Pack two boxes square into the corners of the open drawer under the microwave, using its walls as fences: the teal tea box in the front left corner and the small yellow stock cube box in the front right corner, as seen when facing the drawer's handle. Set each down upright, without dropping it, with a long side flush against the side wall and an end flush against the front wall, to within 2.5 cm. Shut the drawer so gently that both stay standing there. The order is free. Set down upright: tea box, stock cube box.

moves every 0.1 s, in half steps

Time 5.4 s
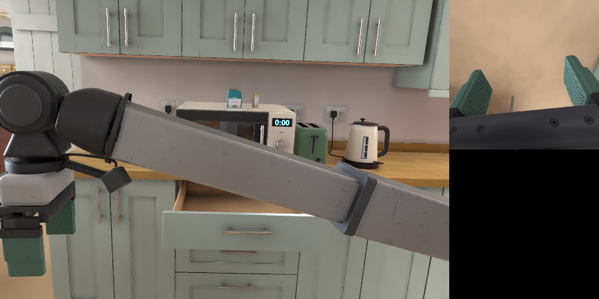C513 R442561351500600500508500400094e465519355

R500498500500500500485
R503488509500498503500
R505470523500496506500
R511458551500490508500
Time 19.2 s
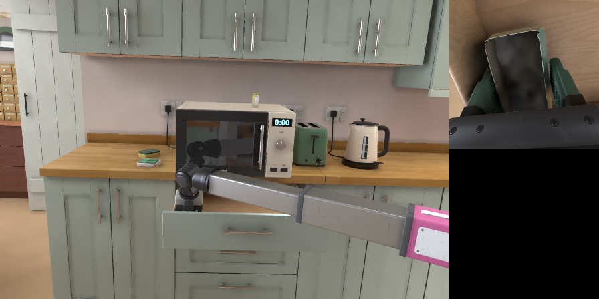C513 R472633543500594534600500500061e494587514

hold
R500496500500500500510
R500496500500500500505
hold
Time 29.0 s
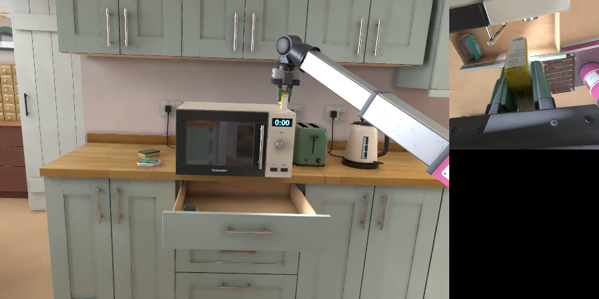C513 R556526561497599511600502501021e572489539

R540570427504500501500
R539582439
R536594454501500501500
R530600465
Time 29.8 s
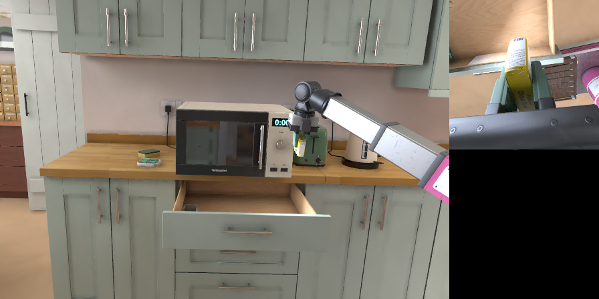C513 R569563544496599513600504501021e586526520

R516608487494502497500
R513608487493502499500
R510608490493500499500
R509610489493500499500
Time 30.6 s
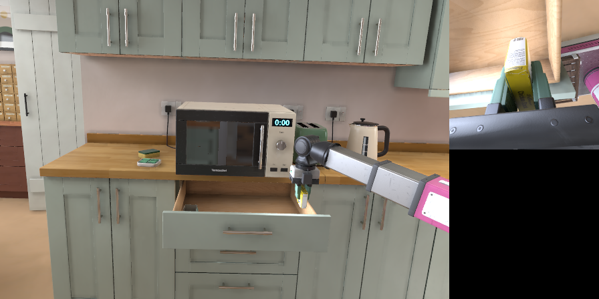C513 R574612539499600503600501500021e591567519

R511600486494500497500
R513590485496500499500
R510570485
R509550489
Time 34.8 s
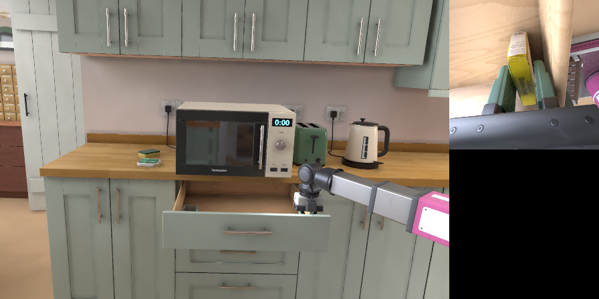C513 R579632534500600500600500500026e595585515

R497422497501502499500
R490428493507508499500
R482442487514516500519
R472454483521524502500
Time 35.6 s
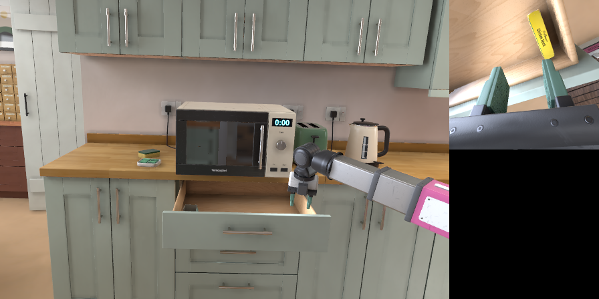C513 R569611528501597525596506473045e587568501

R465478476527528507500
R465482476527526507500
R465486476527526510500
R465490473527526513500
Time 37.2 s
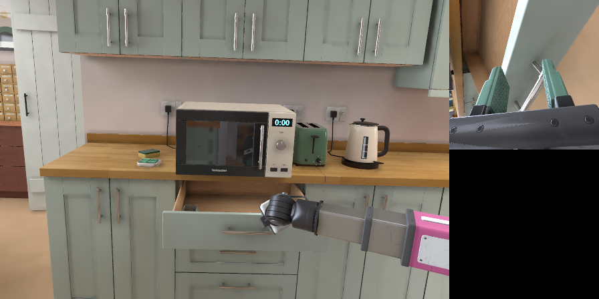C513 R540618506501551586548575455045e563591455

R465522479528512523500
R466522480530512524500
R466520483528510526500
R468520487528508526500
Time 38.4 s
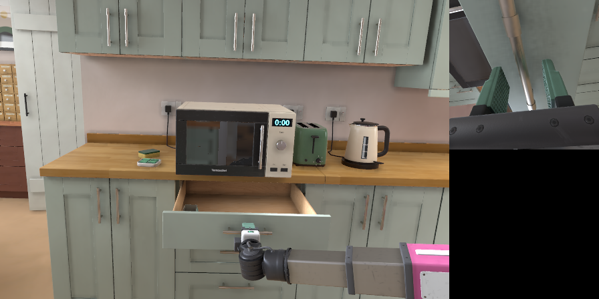C513 R523629509500501600500600499045e546623450

R498500535501500501500
R500498517
hold
hold
R500498500500500500460
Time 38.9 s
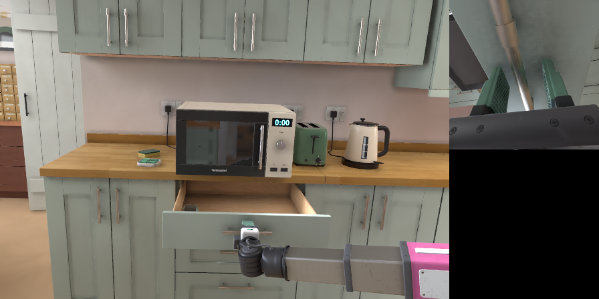C513 R523629513500500600500600500045e545624455

R500498500500500500460
R500498500500500500460
R499498499500500500481
hold
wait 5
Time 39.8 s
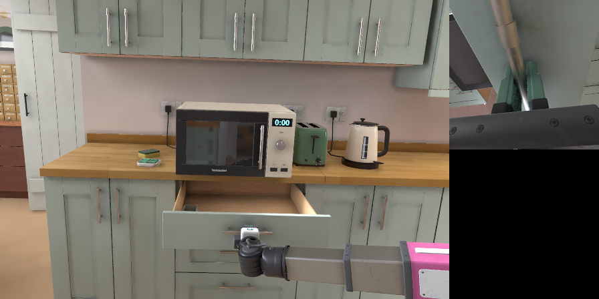C513 R523629513500500600500600500012e546624455

R498500513
R498498530
R500498554
R499498574
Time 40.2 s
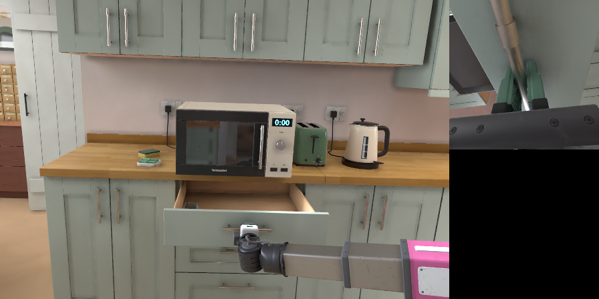C513 R523629518500500600500600500012e545624460

R499498593
R499498607
R499498613
R501498615
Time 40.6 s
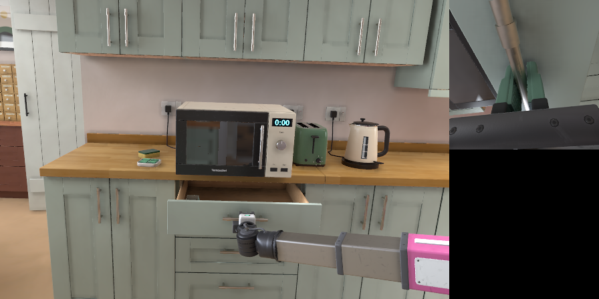C513 R523629542500501600500600499012e544624478

R501498615
R499498616
R499498616
R501498615
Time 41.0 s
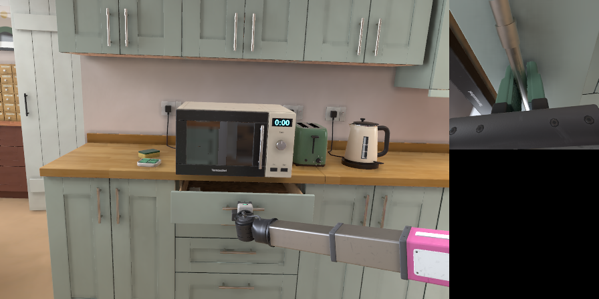C513 R523629566499501600500600499012e543624500

R501498615
R501498612
R501498600
R502498585
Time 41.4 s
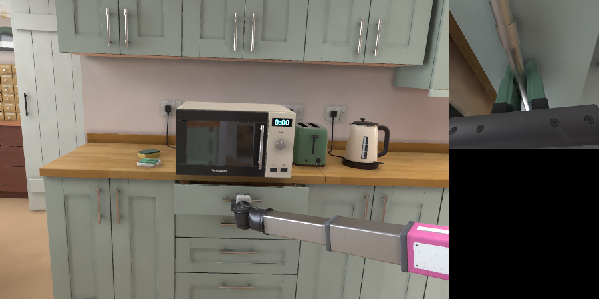C513 R522629588499501600500600499012e542625522

R502498565
R502498548
R503498531
R501498521
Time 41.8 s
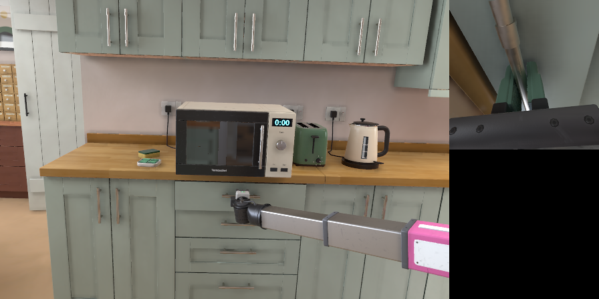C513 R522629597499501600500600499012e541625532

R503498514
R503498509
R503498503
hold
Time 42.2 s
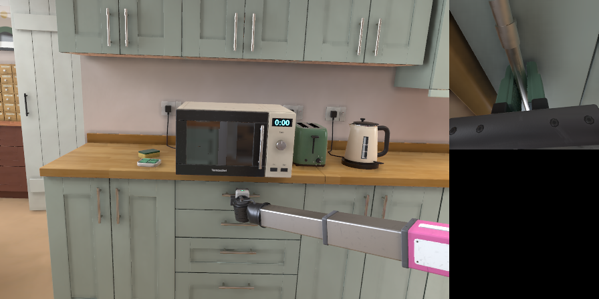C513 R522629601499501600500600499012e541625535

R503498497
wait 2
R503498494
hold
R503498497
hold
R503498497
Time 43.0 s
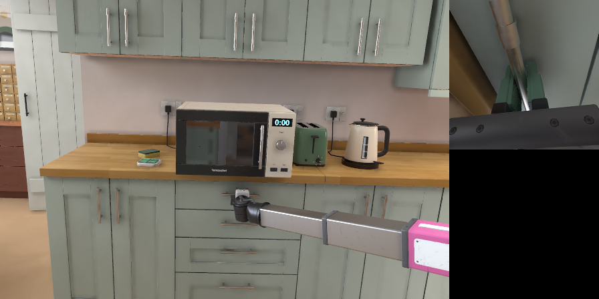C513 R522629601499501600500600499012e541625536

R503498497
hold
R503498500
hold
R503498500
hold
R503498503
hold
hold
R499498499500500500500
hold
hold
R500498500
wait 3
R499498499
R499498499500500500534
hold
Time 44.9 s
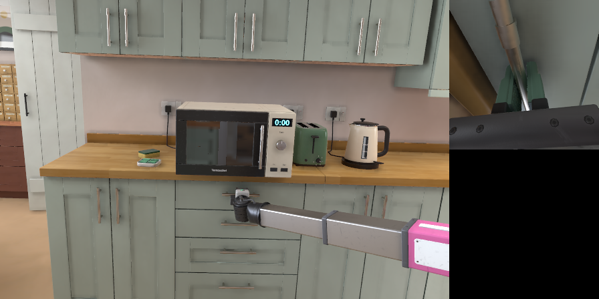C513 R522629602499501600500600499012e541625536

hold
hold
R500496492
R503496480
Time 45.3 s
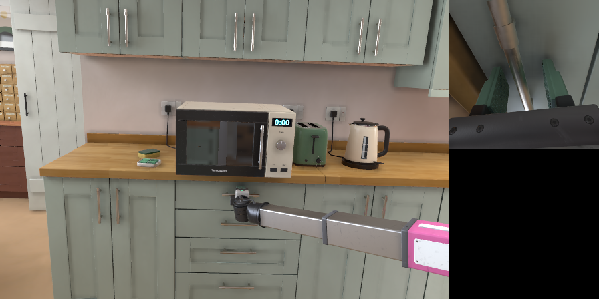C513 R522629602499501600500600499046e541625536

R503496463
R502498436501502501500
R501498418501502501540
R499496417500500500540
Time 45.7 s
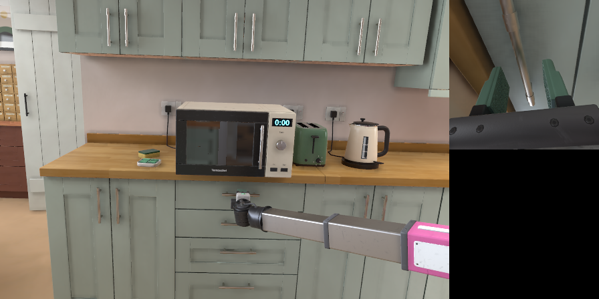C513 R523629590500500600500600500046e542625526

R501496426500500500540
R499498448500500500529
R499498467
R500498486
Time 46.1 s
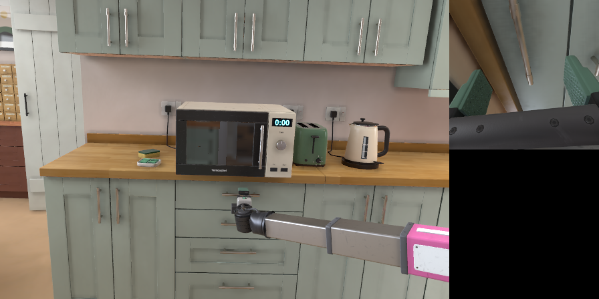C513 R523629579500500600500600500094e542625515

hold
hold
hold
R499496499
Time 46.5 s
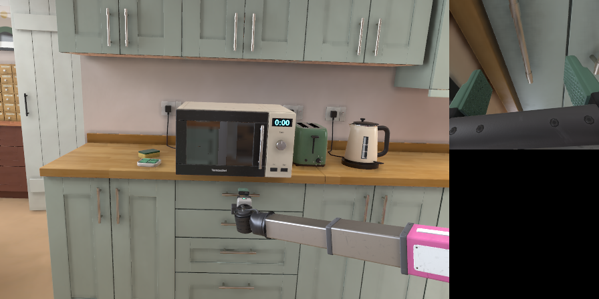C513 R523629578500500600500600500094e542625515

hold
hold
hold
hold
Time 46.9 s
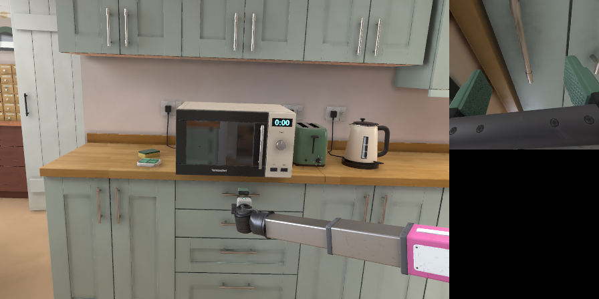C513 R523629578500500600500600500094e542625515

done
